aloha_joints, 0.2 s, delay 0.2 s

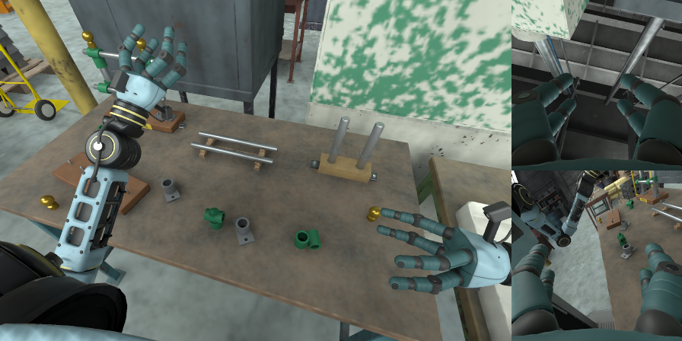R joints 3 29 1 117 113 -88 53, 365 -104 245, -12 98 -15, 90 5 -44, 112, tips 19 -66 131, 19 66 131, -19 66 131, -19 -66 131. L joints -11 23 26 130 -67 4 17, 492 383 435, 82 -2 57, 8 99 -8, 55, tips 19 36 131, 19 -36 131, -19 -36 131, -19 36 131. Torso joints 751. Base. Camera 124 31 609, 61 26 -75, 40 -92 0
[-0.186, 0.406, 0.451, 2.270, -1.165, 0.073, 0.304, 0.50, 0.019, 0.036, 0.131, 0.019, -0.036, 0.131, -0.019, -0.036, 0.131, -0.019, 0.036, 0.131, 0.057, 0.513, 0.015, 2.038, 1.967, -1.539, 0.933, 1.00, 0.019, -0.066, 0.131, 0.019, 0.066, 0.131, -0.019, 0.066, 0.131, -0.019, -0.066, 0.131, 0.751, 0.000, 0.000, 0.000]

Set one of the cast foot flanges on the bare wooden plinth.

[-0.321, 0.635, 0.287, 2.274, -0.652, -0.463, 0.556, 0.50, 0.019, 0.036, 0.131, 0.019, -0.036, 0.130, -0.019, -0.036, 0.130, -0.019, 0.036, 0.130, 0.058, 0.514, 0.016, 2.037, 1.968, -1.540, 0.935, 1.00, 0.019, -0.066, 0.131, 0.019, 0.066, 0.131, -0.019, 0.066, 0.131, -0.019, -0.066, 0.131, 0.751, 0.000, 0.000, 0.000]
